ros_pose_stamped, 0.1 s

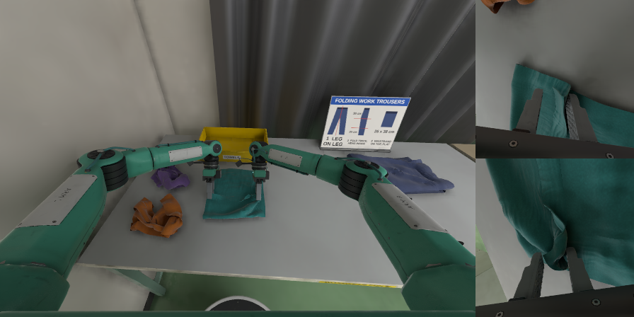R 556 -92 26, -63 2 -78, 78 -4 -63, 29. L 563 122 28, -61 4 -79, 79 -5 -61, 30. Base. Head 0 42. Camera 138 0 631, 74 0 -67, 0 -100 0
right_pose: {position: {x: 0.5564, y: -0.0916, z: 0.0264}, orientation: {x: -0.680, y: -0.652, z: 0.235, w: 0.238}}
right_gripper: {position: 0.0291}
left_pose: {position: {x: 0.5630, y: 0.1220, z: 0.0279}, orientation: {x: -0.689, y: -0.648, z: 0.223, w: 0.236}}
left_gripper: {position: 0.0305}
base: {forward: 0.0000, left: 0.0000, turn_left: 0.000}
head: {pan: -0.001, tilt: 0.733}

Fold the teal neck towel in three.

right_pose: {position: {x: 0.5636, y: -0.0925, z: 0.0283}, orientation: {x: -0.682, y: -0.652, z: 0.232, w: 0.236}}
right_gripper: {position: 0.0299}
left_pose: {position: {x: 0.5693, y: 0.1221, z: 0.0337}, orientation: {x: -0.688, y: -0.648, z: 0.224, w: 0.237}}
left_gripper: {position: 0.0303}
base: {forward: 0.0001, left: 0.0001, turn_left: 0.000}
